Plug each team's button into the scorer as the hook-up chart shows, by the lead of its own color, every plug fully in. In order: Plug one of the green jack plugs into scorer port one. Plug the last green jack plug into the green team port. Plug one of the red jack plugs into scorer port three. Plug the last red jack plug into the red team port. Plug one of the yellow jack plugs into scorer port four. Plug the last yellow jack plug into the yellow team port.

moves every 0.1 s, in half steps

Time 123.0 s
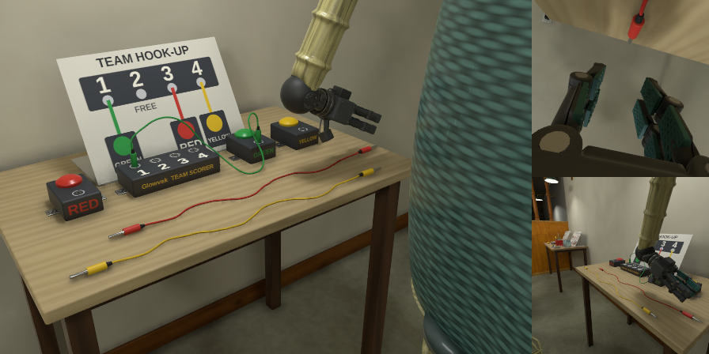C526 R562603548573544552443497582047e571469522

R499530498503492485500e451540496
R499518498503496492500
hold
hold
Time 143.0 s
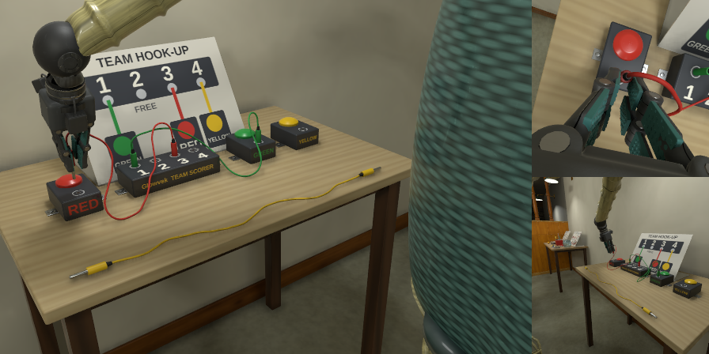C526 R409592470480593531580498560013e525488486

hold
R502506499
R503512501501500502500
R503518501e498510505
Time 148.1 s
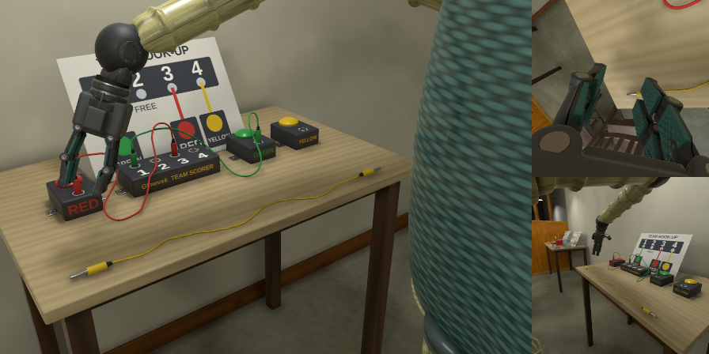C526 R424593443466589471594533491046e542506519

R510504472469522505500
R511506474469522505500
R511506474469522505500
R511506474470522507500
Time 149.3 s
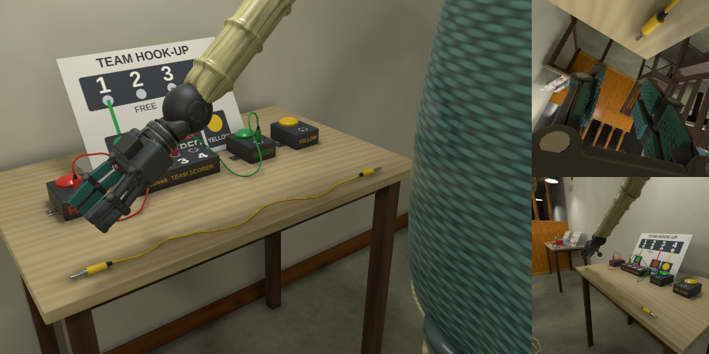C526 R431598426436554446572516432046e543491513

R507532492471520506500e484530499
R506540495475520504500e491564523
R504536500481516503500
R502526504486510503500
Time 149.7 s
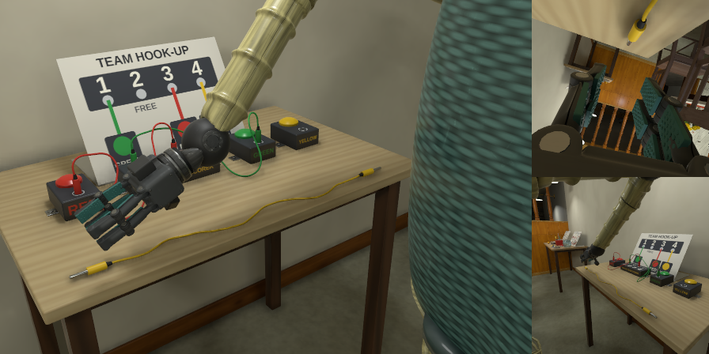C526 R433605425425540447559502419046e541501516

R500516500e503538519
Re503518510
R500500500500500500500
hold
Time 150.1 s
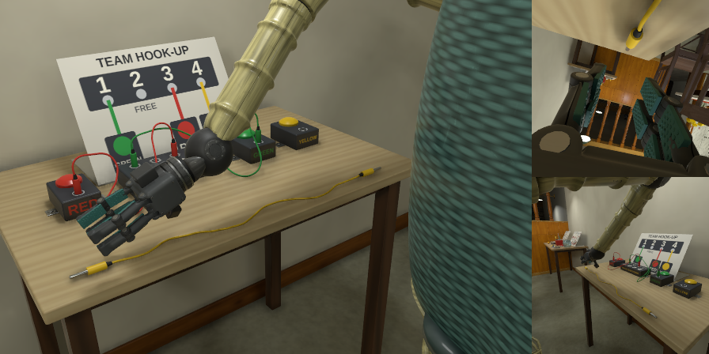C526 R433608425424538447558500418046e541506518

R500500500500500500479
R500506500
R500516500500498500500e507534519
R498528501498496501500e511566530
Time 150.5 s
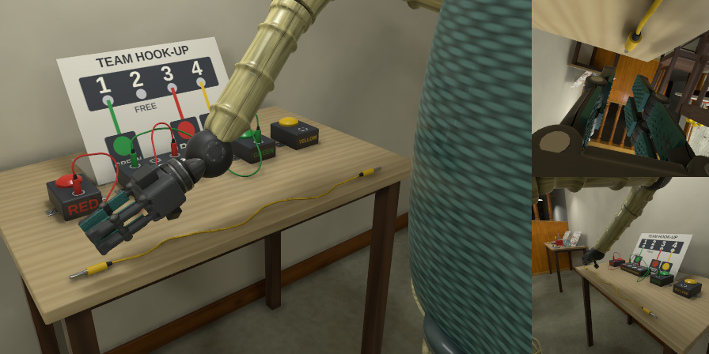C526 R433608425424538447558500418025e542509520

R497538504498496501500e511574530
R499536498e505560518
R499532498500498500500e499542507
R502524499e500526504
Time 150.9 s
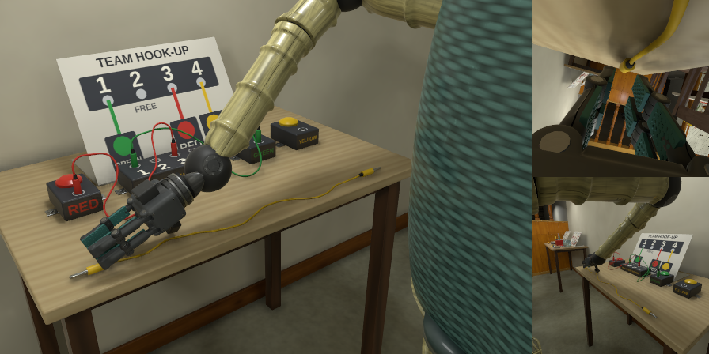C526 R432617425426537444560500420025e543522524

R501516502
R500508500
hold
R499500498500500500475
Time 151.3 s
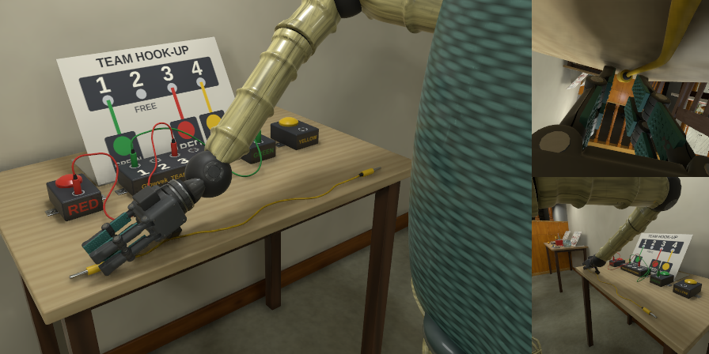C526 R432619425426537444560500420025e543524524

R500500500
hold
hold
hold
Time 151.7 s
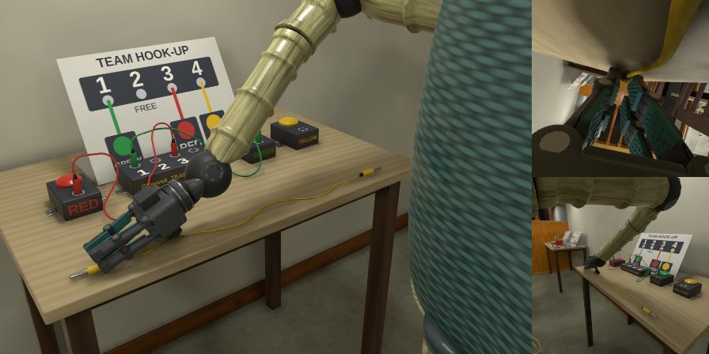C526 R432619425426537444560500420013e543524524

hold
R505488504504498500500
R512474510506496499500
R521456518512492498500
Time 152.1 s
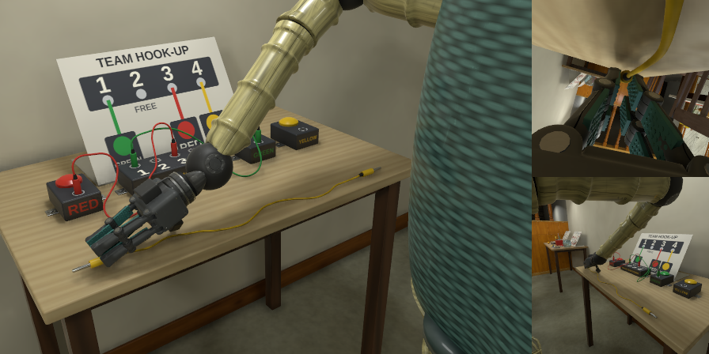C526 R433616427427539444561501421013e544520525

R529442525516488496500
R532436535521484496500
R536440542523482497500
R537448553527478495500
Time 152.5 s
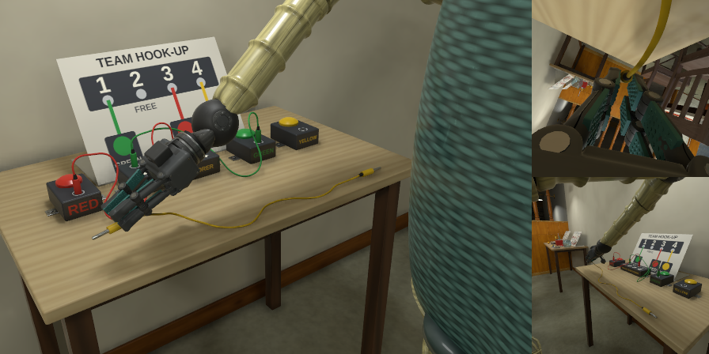C526 R441602435435550443570513430013e554506529

R537458562529476494500
R538462568531476495500e577514552
R537464566531478495500e570508543
R538464564530478493500
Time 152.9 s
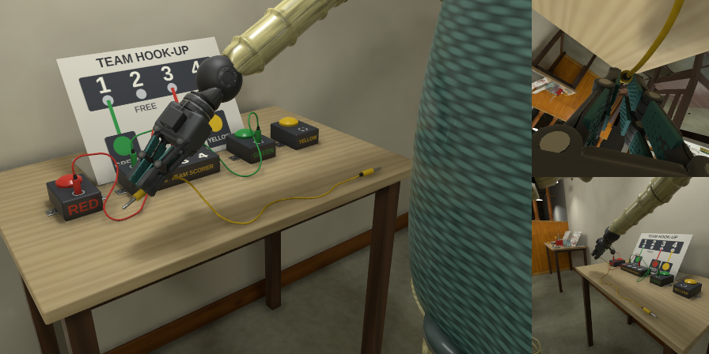C526 R448595448445563446580523445013e569505539

R538466564530476493500
R535468563531476495500
R531470565533478494500e535470507
R523476567532478492500
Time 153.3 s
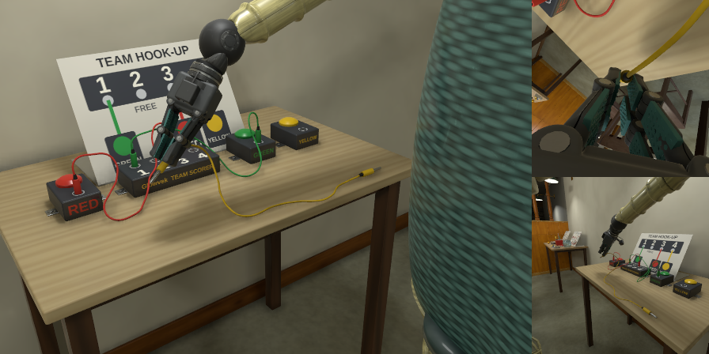C526 R457587463457578455590531468013e580501543

R516482570532476492500
R509488574533476494500
R503492575533478494500e503474492
R503494575533478494500e498480492
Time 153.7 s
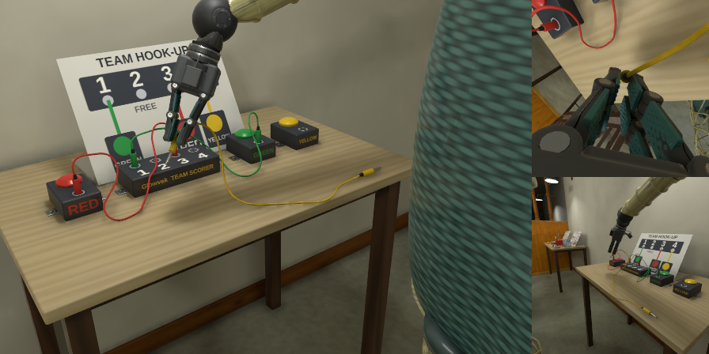C526 R459585479467589468594532491013e582496542

R501494576533478494500
R503494575531478495500
R504496572531478495500
R505498574533478494500e495474487
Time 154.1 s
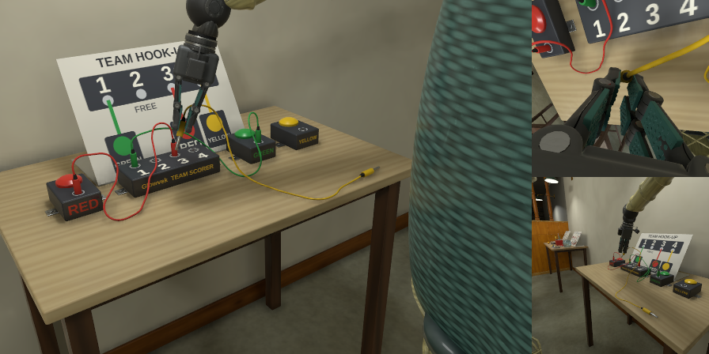C526 R459584495474595484595528514013e582490540

R505498574533478494500e494478488
R507498573533476494500e495476487
R506498571533478494500e495474487
R507500571533478494500e495476487
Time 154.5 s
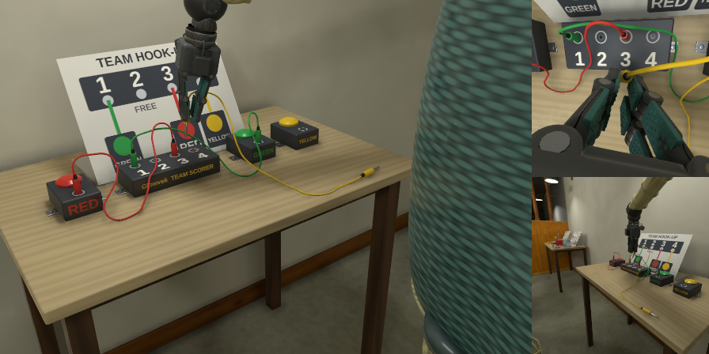C526 R461583511479598503592518535013e582486538

R507504571533478494500e495476487
R506508563531478495500e493480486
R503516553531478495500e485484485
R498528535529480496500e476490483
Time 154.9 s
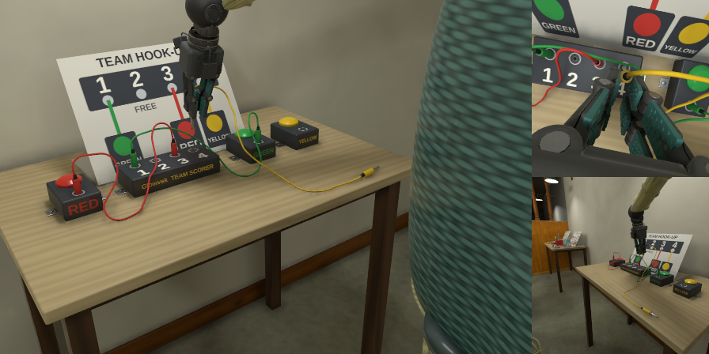C526 R462585522481596520586507551013e581482535

R493536517525484496500
R493532508519488497500
R495520503512492498500
R498510501
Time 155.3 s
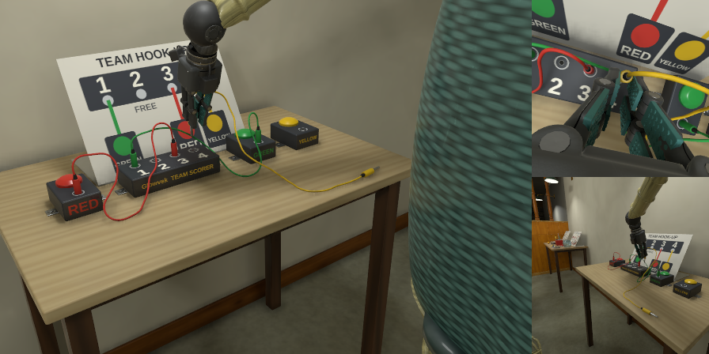C526 R461591525480593532580497559013e575481532

hold
R501502497500498500500
hold
hold
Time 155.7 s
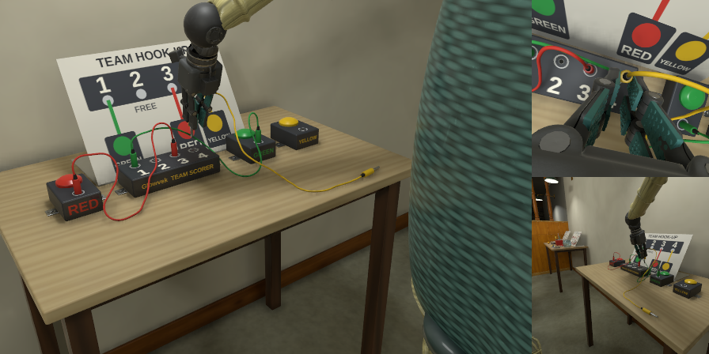C526 R461592525480593532580497560013e575481532

R500504500
R500512500501500502500
R501520497
R501522497502500504500e496512505
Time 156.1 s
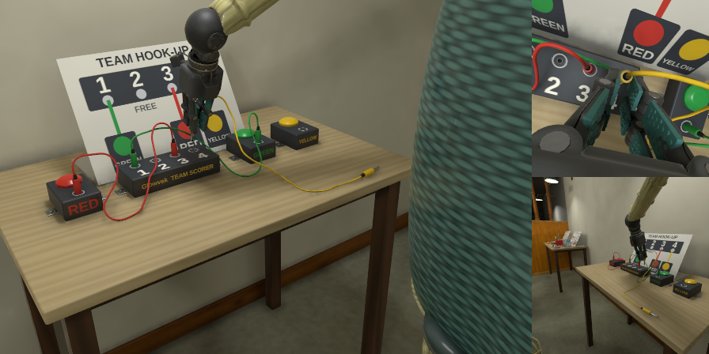C526 R461595525479592532580497560013e574482532

R501524497e496514505
R502524499e495512503
R502524499e492512502
R499522498e492512502
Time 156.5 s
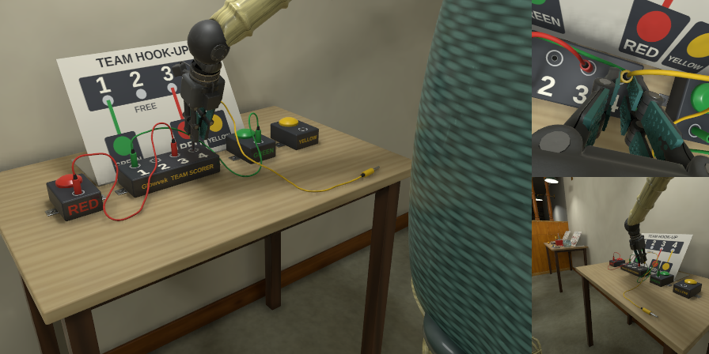C526 R461600524478592532580498560013e573484533

R499524498e492512502
R500524500e492512502
R500526500e492514502
R502530499500500500500e493518504
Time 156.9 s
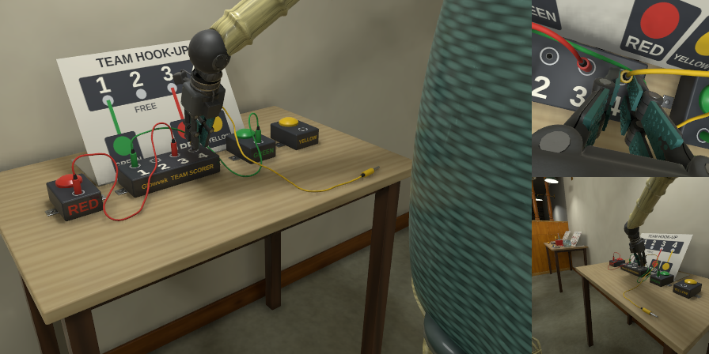C526 R461605525478592533580498560013e571487533

R502534499
R501536497
R501538497
R501532497
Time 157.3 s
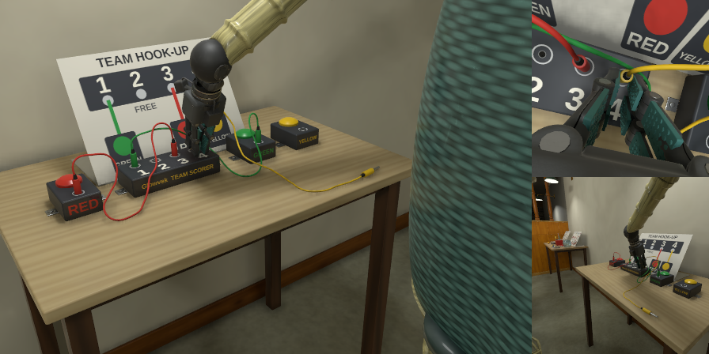C526 R461608525477591534580498560013e570489533

hold
hold
R501512497
R501502497
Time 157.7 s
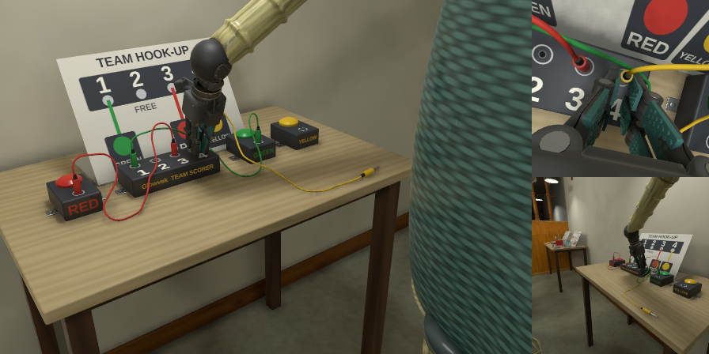C526 R461608525477591534580498560013e570489533

R501498497
hold
hold
R501500497500500500523
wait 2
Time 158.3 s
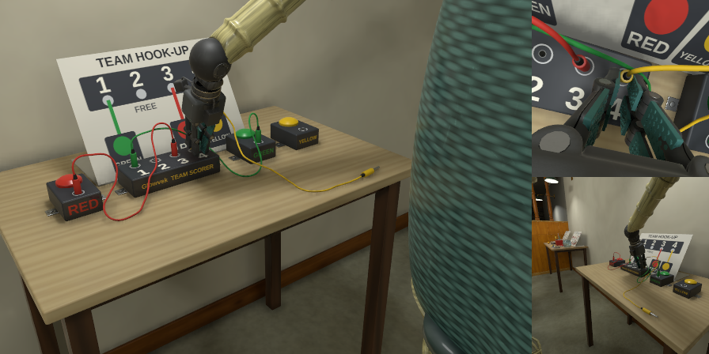C526 R461608525478592533580498560013e570488533

hold
hold
hold
hold
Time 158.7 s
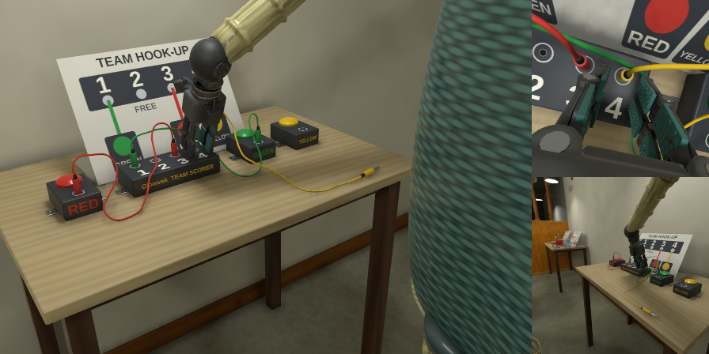C526 R461608524478592533580498560036e570488533

hold
R503494496499500498500
R508482489500498496500e507492501
R518468479498494492510e513482500
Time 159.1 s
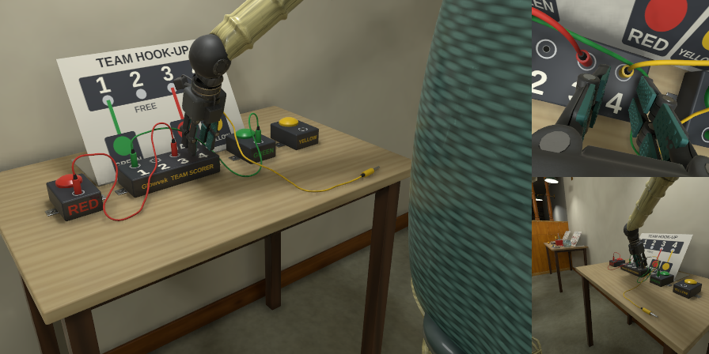C526 R462606523479592532579496561036e570488533

R532458470497490486500e518470495
R546458467496486479500e520468494
R556468469495482473500e521474498
R562478472496480471500e521482501
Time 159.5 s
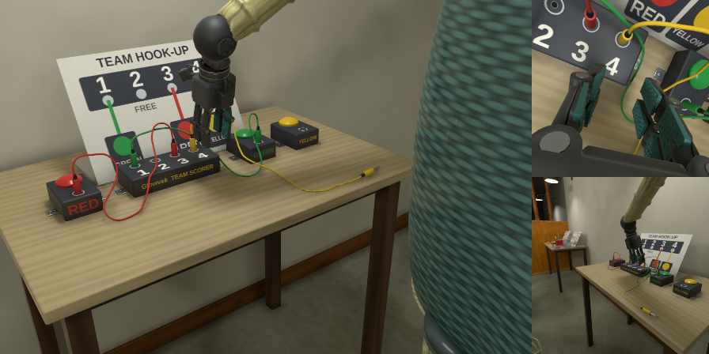C526 R473598516491596528570486570046e575481532

R565486477495480469500e519486501
R568488478494480467500e514490502
R568488478494480467500e512490501
R566490479495480469500e509490500
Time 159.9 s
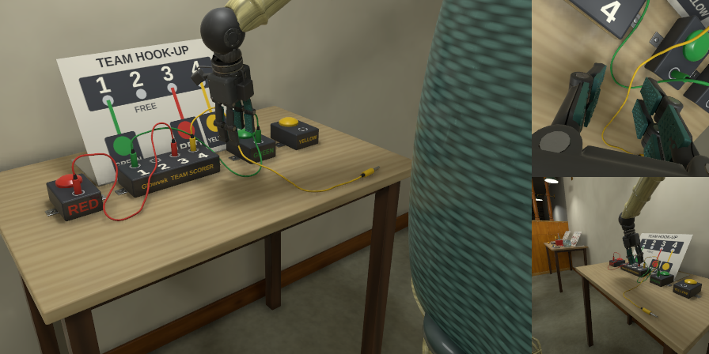C526 R487595512508597524554475580046e579478533

R566492479495480469500e506492499
R564492485494480467500e506494499
R565496491494478467500e504496500
R566498497494478467500e505498502
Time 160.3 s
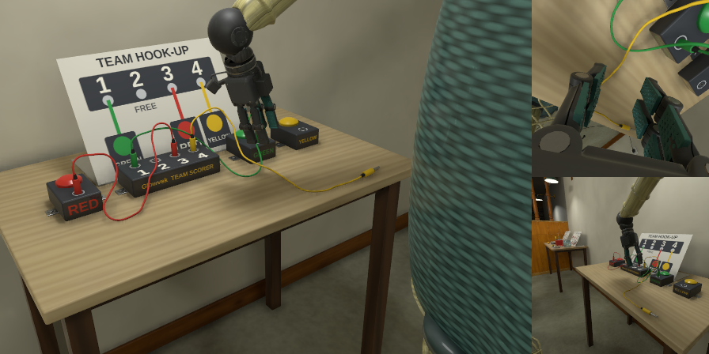C526 R501594509526594524534468588046e581477533

R569502502494480467500e506500503
R570504504494480467500e504502503
R569504507495480469500e504502503
R566504506495480469500e501502502
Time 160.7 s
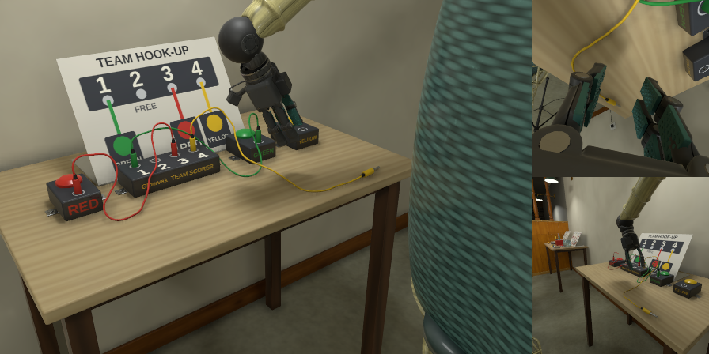C526 R515595510543587525513466593046e582477533

R568504505494478467500e498504501
R566506506496478466500e496504500
R565506504497480468500e493504499
R565506504495480469500e493502499
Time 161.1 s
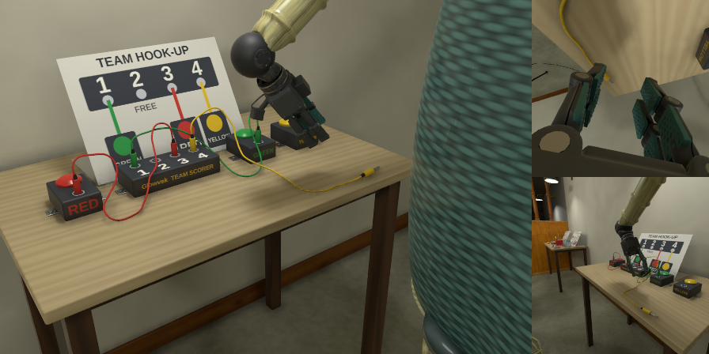C526 R530596511558576530491469595046e582477534

R565504504495478469500e493504499
R565506504495478469500e490506498
R565508504495480469500e487510498
R565506504495480469500
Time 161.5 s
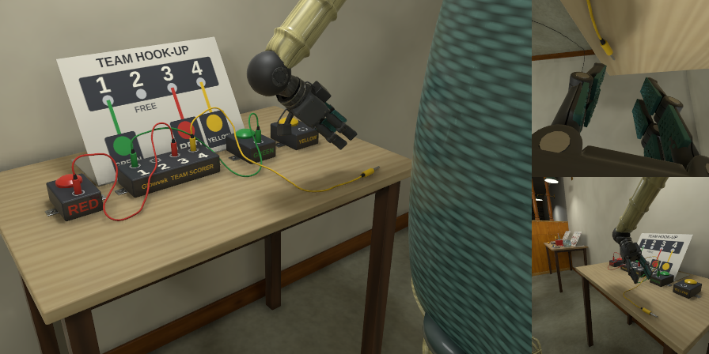C526 R544597512568563537470478593046e581478534

R564506503494480467500e470486477
R560510503497480468500e455480465
R550516501497478468500e446490465
R535526502496480471500e433500463
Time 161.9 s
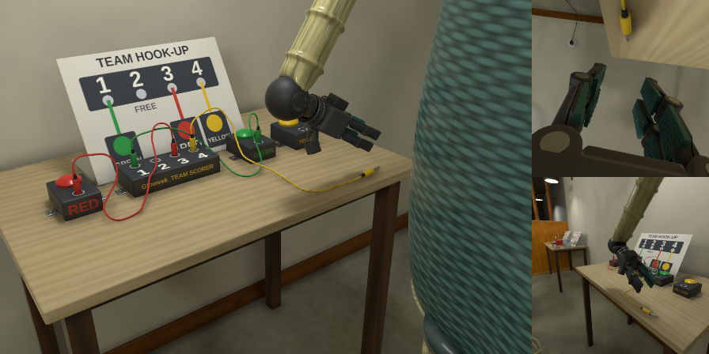C526 R556600513574548547452490587046e573476528

R522536502495482473500e424516463
R507536501495486478500
R499530498497490486500
R500518500499494494500
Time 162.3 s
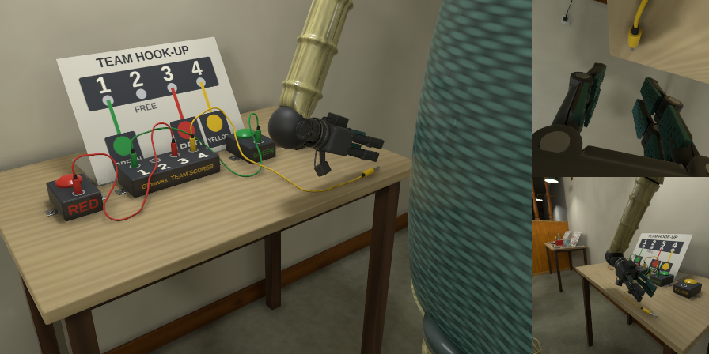C526 R557607513576539552443500582046e561481523

R500508500
R499502498499498498500
hold
R500500500500500500500
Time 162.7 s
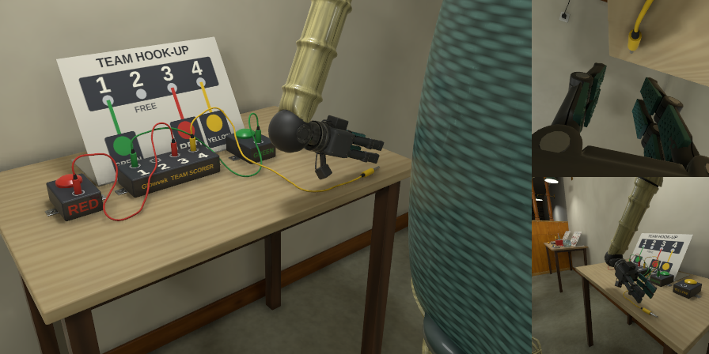C526 R557608513576538553442501582046e559482522

R502502499501496502479
R501506497503488501500
R500514496502482499500
R500524496500480500500e478520493
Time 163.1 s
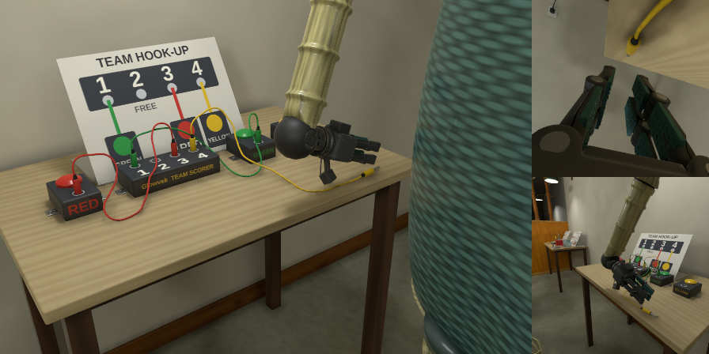C526 R557609513572537559436500577025e556483520

R501532497500486500500e480528501
R502536499e480532501
R499532498500498500500e482528500
R499524498e490522503
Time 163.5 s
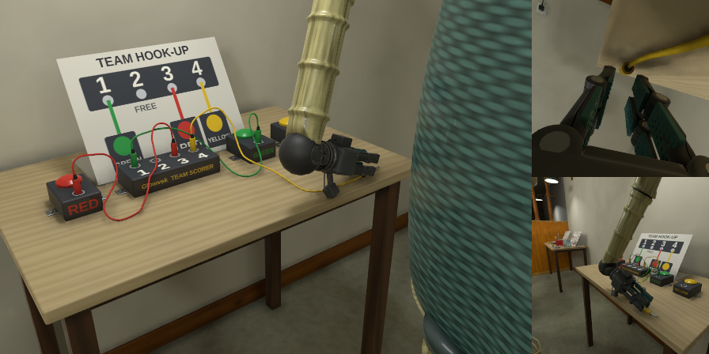C526 R557616512568537564432500573025e552489521

R500514500
hold
R500500500
R499500498500500500475
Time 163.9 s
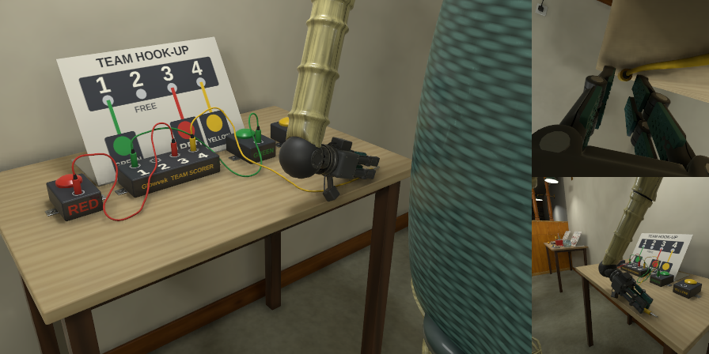C526 R557618512568537564431500573025e552491521

R500500500
hold
hold
hold
hold
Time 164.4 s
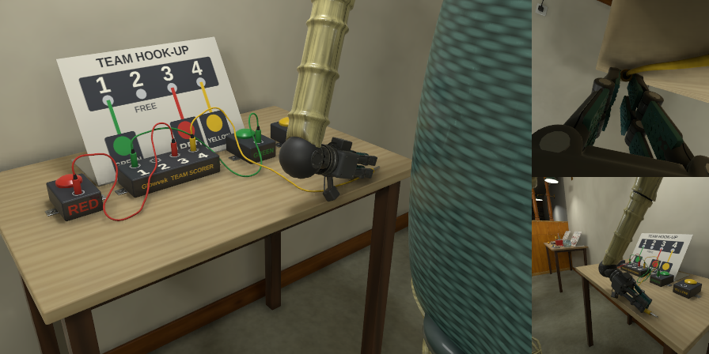C526 R557618512568537564431500573013e551491521

R500486500500502504500
R498470501500506509500
R496448500501510515500e548446509
R493434504503514519500e561434509
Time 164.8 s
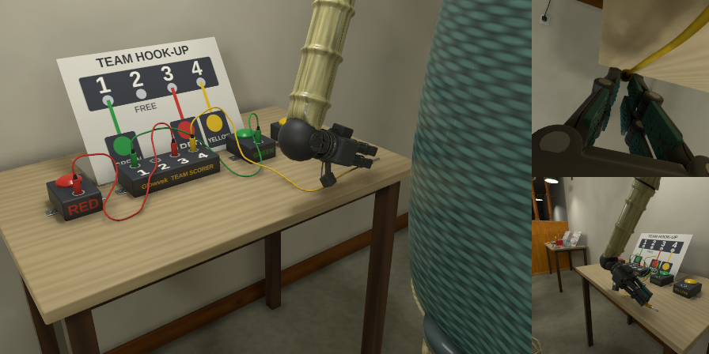C526 R557610512567543561435494576013e557484522

R489432510503518523500e572430508
R485438515502522526500e577436509
R479446520503524528500e576446512
R477454525503524528500e574456513
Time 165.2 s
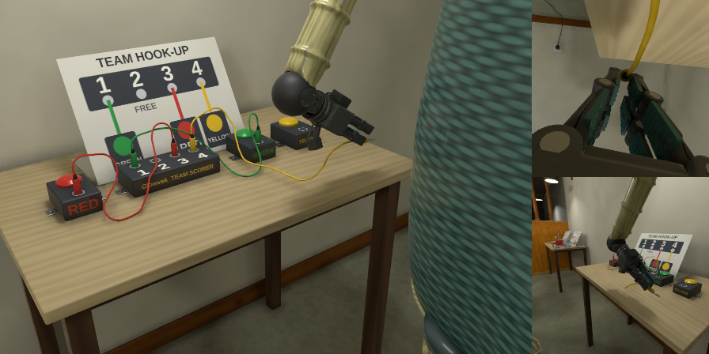C526 R554599515567553552449482584013e573470524

R475458526502524530500
R477458525502522530500
R478462527503522532500
R477468530503522532500e571480515
